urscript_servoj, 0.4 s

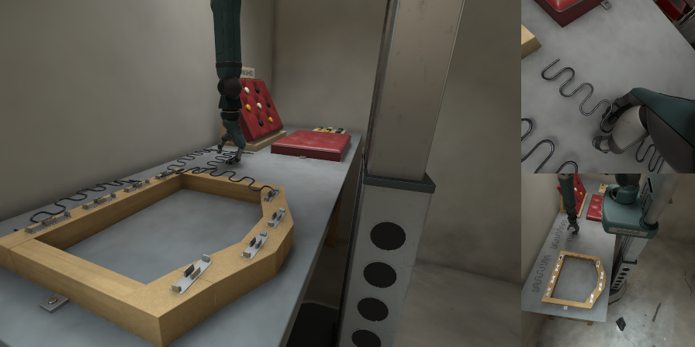R joints 28 90 93 -3 157, 410 -183 827, 60 -4 -80, -80 6 -60, 34, tips 15 22 125, 21 71 126, 4 71 125. Torso joints 971. Base. Camera -11 629 1072, 31 -89 -32, -94 -34 2
servoj([0.4801, 1.5674, 1.6256, -0.0492, 2.7363])
rq_move(165)
set_thumb([0.015, 0.022, 0.125])
set_index([0.021, 0.071, 0.126])
set_middle([0.004, 0.071, 0.125])
set_torso([0.971])
set_base([0.000, 0.000, 0.0000])

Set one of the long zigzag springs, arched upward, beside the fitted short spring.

servoj([0.4777, 1.5733, 1.6136, -0.0472, 2.7381])
rq_move(193)
set_thumb([0.015, 0.023, 0.124])
set_index([0.021, 0.070, 0.125])
set_middle([0.004, 0.070, 0.125])
set_base([0.000, 0.000, 0.0006])
